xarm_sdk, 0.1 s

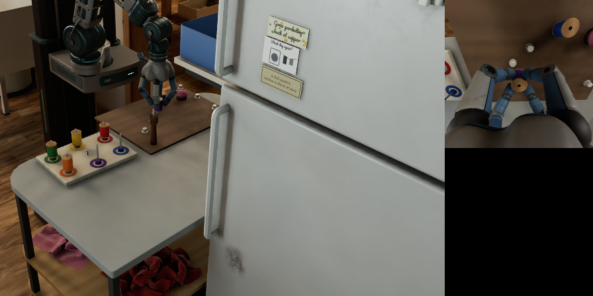R 498 -29 90, 0 0 -100, 71 70 0, 26, tips 0 -22 157, 23 0 157, 0 23 157, -23 0 157. Camera 1808 -1103 988, -57 62 -54, 70 71 7
arm.set_servo_cartesian([498.0, -28.7, 89.8, 180.0, -0.3, 134.6])
arm.set_gripper_position(140)
arm.move_thumb(0.0, -22.1, 156.9)
arm.move_index(22.6, 0.0, 157.1)
arm.move_middle(0.0, 23.3, 157.2)
arm.move_ring(-22.6, 0.0, 157.4)

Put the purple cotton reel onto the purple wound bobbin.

arm.set_servo_cartesian([514.4, -80.1, 99.7, 180.1, -0.1, 134.5])
arm.set_gripper_position(61)
arm.move_thumb(0.0, -15.5, 154.3)
arm.move_index(10.6, 0.0, 152.1)
arm.move_middle(0.0, 11.3, 152.2)
arm.move_ring(-10.7, 0.0, 152.4)
